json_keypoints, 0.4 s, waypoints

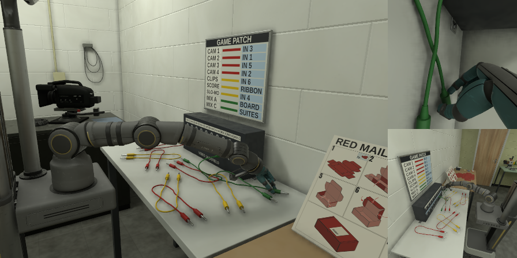R 701 -307 13, 33 -53 -78, 85 53 0, 12, tips 13 22 104, 13 57 105, 5 36 62. Base. Camera -19 -925 459, 50 83 -24, 86 -51 1
{"arm": {"points": [660.8, -243.6, 106.8, 687.3, -315.5, 13.0, 714.0, -298.7, 13.0], "thumb": [12.9, 22.3, 104.3], "index": [12.6, 56.7, 105.1], "middle": [5.4, 36.2, 61.9]}, "base": [0.0, 0.0, 0.000]}

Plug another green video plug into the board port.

{"arm": {"points": [660.3, -244.1, 104.2, 691.5, -313.5, 10.6, 711.0, -300.8, 10.6], "thumb": [12.7, 28.0, 104.3], "index": [13.1, 50.3, 105.2], "middle": [5.4, 36.4, 61.9]}, "base": [0.1, 0.1, 0.001]}
